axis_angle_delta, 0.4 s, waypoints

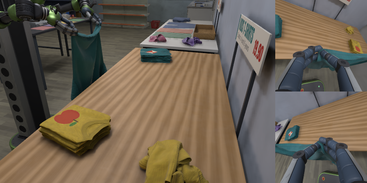R 451 -140 307, 76 30 -58, 14 -94 -30, 0, tips 0 -5 146, 12 3 147, -12 6 148. L 451 135 307, 75 -30 -59, -15 -94 30, 0, tips 0 4 145, 12 -7 147, -12 -10 145. Base. Camera 1066 -1092 504, -25 86 -45, 96 28 0

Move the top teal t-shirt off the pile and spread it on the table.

right position: 0.1 0.5 0.0; rotation: -0.95 0.20 -0.26 0.3; thumb: 0.0 3.4 -2.4; index: 0.0 -2.7 -1.6; middle: 0.0 -3.1 -1.8
left position: 0.1 0.5 -0.1; rotation: -0.95 0.06 -0.31 0.3; thumb: 0.0 -3.1 -2.2; index: 0.0 2.8 -1.6; middle: 0.0 2.3 -1.2
base: -0.1 -0.3 0.0
